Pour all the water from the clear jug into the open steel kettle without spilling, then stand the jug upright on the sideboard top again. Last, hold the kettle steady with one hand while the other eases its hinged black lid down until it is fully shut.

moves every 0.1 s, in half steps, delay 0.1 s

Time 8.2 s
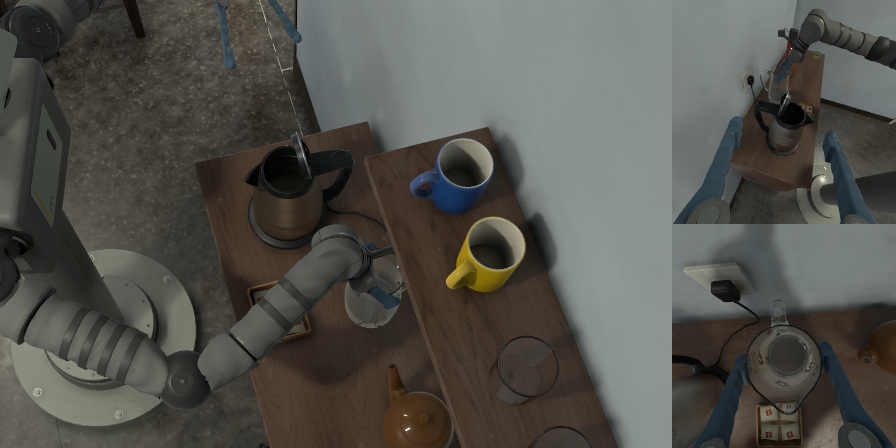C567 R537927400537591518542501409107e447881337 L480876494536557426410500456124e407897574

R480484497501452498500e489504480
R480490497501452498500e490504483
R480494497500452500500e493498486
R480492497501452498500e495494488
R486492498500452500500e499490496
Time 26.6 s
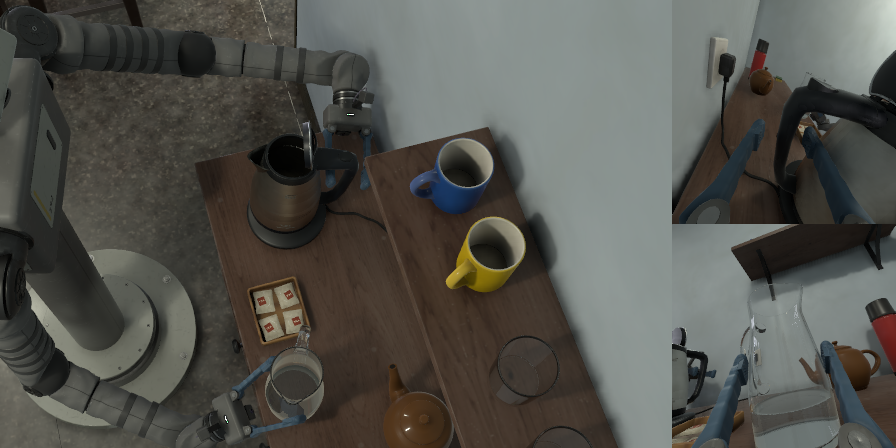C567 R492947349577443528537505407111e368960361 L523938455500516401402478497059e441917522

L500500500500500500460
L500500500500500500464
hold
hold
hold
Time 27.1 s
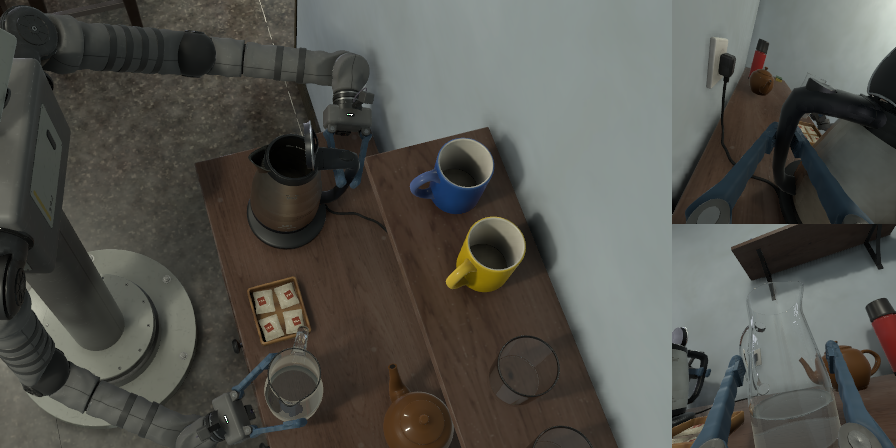C567 R492947349577443528537505407124e368960361 L523938454500516401402478497012e441917522

R500502500499500504500
R502502501496500507500
R501502502494500515500
R501502502490500522500
R499502502486502529500
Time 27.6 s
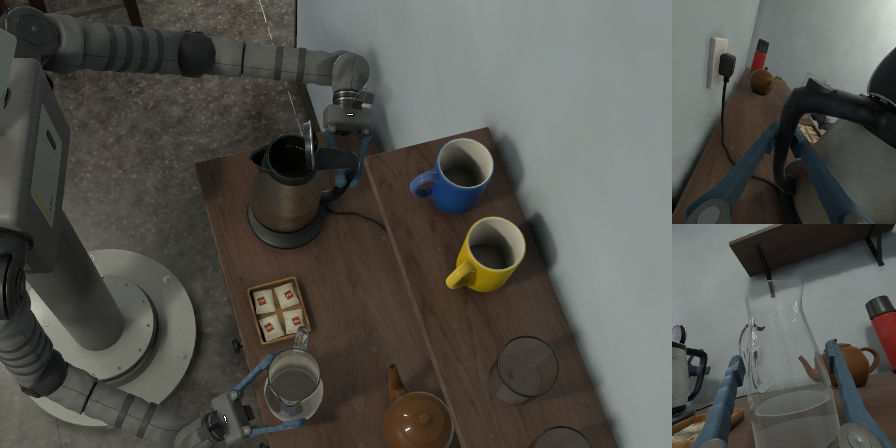C567 R493947349579447529537505407124e366960361 L523938455500516401402478497012e441917522

R500502500483502533500
R500502500482502537500
R502504501481500539500
R505506503483500541500
R509508505483502541500
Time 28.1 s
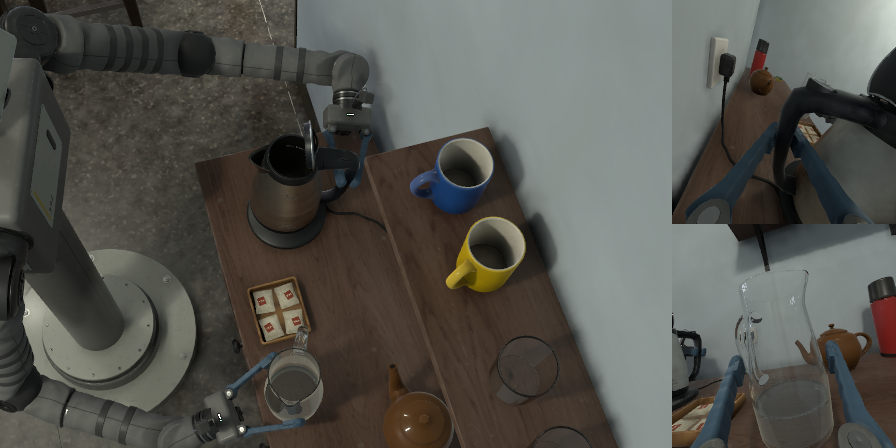C567 R493948349590471533535503407124e355957352 L523938455500516401402478497012e441917522

R511508505481502539500
R513508506482502537500
R511508505485500533500
R509508505486500529500
R505506503490500522500
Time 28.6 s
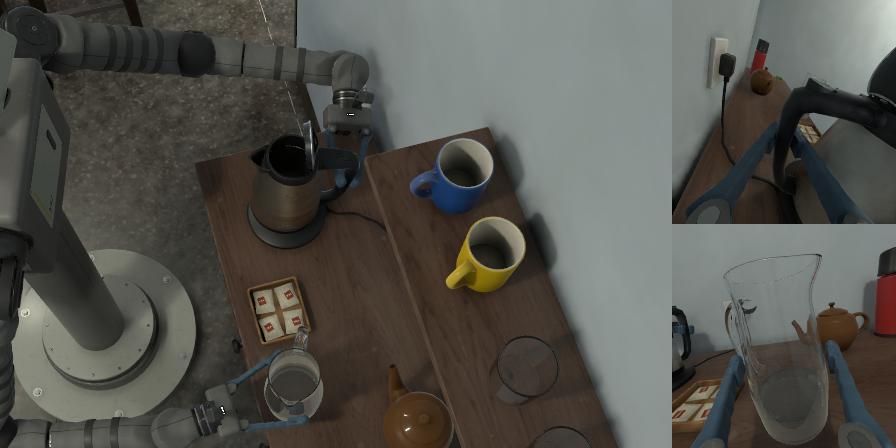C567 R496950351594503534534501406124e353938316 L523938455500516401402478497012e441917522

R504504501493502517500
R501504498
R501502498497500505500
hold
hold
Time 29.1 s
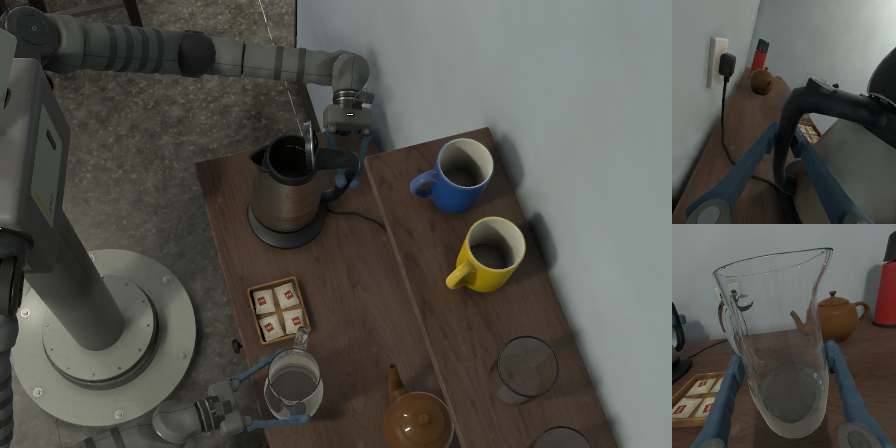C567 R496951351593514533533500406124e359923302 L523938455500516401402478497012e441917522

R500500500
hold
R501500498500500500460 L499498502501498498500
R500500500500500500460 L499494502501496498500
R500500500500500500460 L499492504503494497500
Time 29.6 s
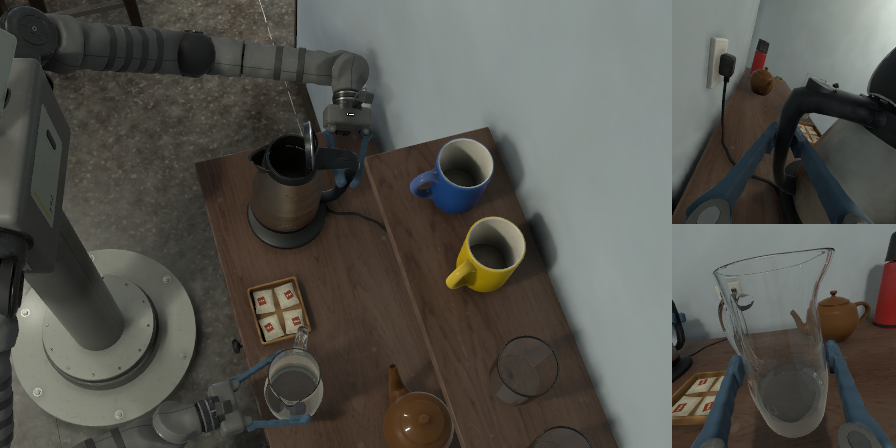C567 R496951351593514533534500406124e359923301 L523938455501516401402479496012e440918523

L499488504503492497500
R500500500502500501460 L499488504502492499500
R499500502502500501490 L499486504500492500500e478522511
R499500502502500501490 L499486504500492500500e480522507
R499500502502500501490 L498488501502492501500
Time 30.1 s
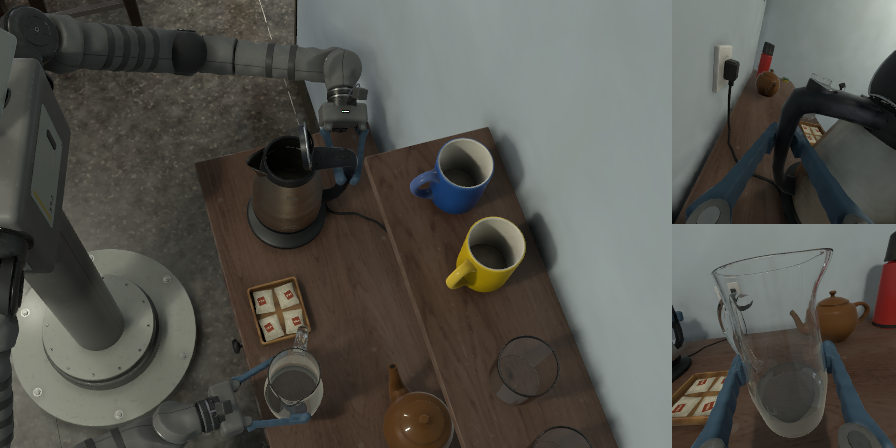C567 R496951351593514533533500406116e359922301 L523936456507518402402483489012e435923526

L499490502502490501500
L499488502502490501500
L500490500501488502500
L500490500502488501500
L498496501502488501500
